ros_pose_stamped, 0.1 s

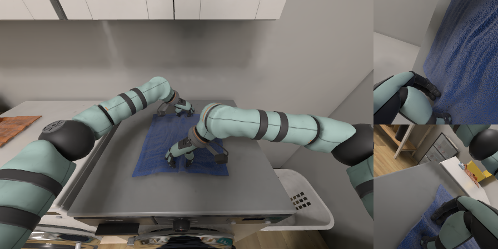R 464 19 104, 0 0 -100, -1 100 0, 33, tips 13 18 104, 18 62 105, 4 64 105. L 731 14 104, 37 6 -93, -12 99 2, 33, tips 13 -16 104, 17 -60 105, 3 -64 105. Base. Head 0 24. Camera 243 0 471, 75 0 -66, 0 -100 0
right_pose: {position: {x: 0.4642, y: 0.0191, z: 0.1042}, orientation: {x: -0.007, y: 1.000, z: 0.000, w: 0.001}}
right_gripper: {position: 0.0326}
right_thumb: {thumb_x: 0.0129, thumb_y: 0.0177, thumb_z: 0.1043}
right_index: {index_x: 0.0178, index_y: 0.0621, index_z: 0.1053}
right_middle: {middle_x: 0.0036, middle_y: 0.0637, middle_z: 0.1048}
left_pose: {position: {x: 0.7306, y: 0.0136, z: 0.1044}, orientation: {x: -0.059, y: 0.980, z: 0.022, w: 0.190}}
left_gripper: {position: 0.0334}
left_thumb: {thumb_x: 0.0126, thumb_y: -0.0162, thumb_z: 0.1041}
left_index: {index_x: 0.0170, index_y: -0.0603, index_z: 0.1047}
left_middle: {middle_x: 0.0035, middle_y: -0.0641, middle_z: 0.1054}
base: {forward: 0.0000, left: 0.0000, turn_left: 0.000}
head: {pan: 0.000, tilt: 0.418}

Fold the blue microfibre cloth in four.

right_pose: {position: {x: 0.4654, y: 0.0188, z: 0.1026}, orientation: {x: -0.006, y: 1.000, z: -0.001, w: 0.000}}
right_gripper: {position: 0.0098}
right_thumb: {thumb_x: 0.0139, thumb_y: 0.0337, thumb_z: 0.1003}
right_index: {index_x: 0.0169, index_y: 0.0526, index_z: 0.1034}
right_middle: {middle_x: 0.0036, middle_y: 0.0577, middle_z: 0.1038}
left_pose: {position: {x: 0.7314, y: 0.0142, z: 0.0994}, orientation: {x: -0.059, y: 0.980, z: 0.026, w: 0.189}}
left_gripper: {position: 0.0137}
left_thumb: {thumb_x: 0.0136, thumb_y: -0.0312, thumb_z: 0.1011}
left_index: {index_x: 0.0170, index_y: -0.0523, index_z: 0.1037}
left_middle: {middle_x: 0.0035, middle_y: -0.0591, middle_z: 0.1044}
base: {forward: 0.0000, left: -0.0001, turn_left: 0.000}
